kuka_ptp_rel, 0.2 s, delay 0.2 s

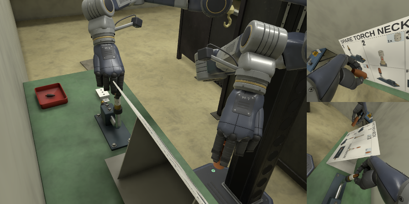R joints 37 91 -86 81 114 -65 -41, 511 -67 184, -1 -1 -100, 15 99 -1, 0, tips 10 37 123, 16 58 125, 7 44 68, -10 40 61, -21 40 55. L joints -55 65 63 128 -69 -92 -21, 403 269 207, 0 0 -100, -77 -64 0, 17, tips 16 -30 124, 24 -62 126, 6 -61 126, -10 -43 56, -22 -42 51. Torso joints 572. Base. Camera 721 545 607, -39 -72 -58, -89 45 4

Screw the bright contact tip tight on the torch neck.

R: PTP_REL {A1 -0.27, A2 5.35, A3 -3.57, A4 6.07, A5 -12.49, A6 4.32, A7 28.35}
R: SET_middle({middle_x 0.0, middle_y 0.1, middle_z -1.4})
R: SET_ring({ring_x 0.1, ring_y 0.5, ring_z -1.0})
R: SET_little({little_x -0.3, little_y 0.8, little_z -1.0})
L: PTP_REL {A1 0.14, A2 0.26, A3 -0.30, A4 0.03, A5 -0.27, A6 -0.16, A7 -0.20}
L: GRIP(1.7)
SET_torso({t1 -1.3})
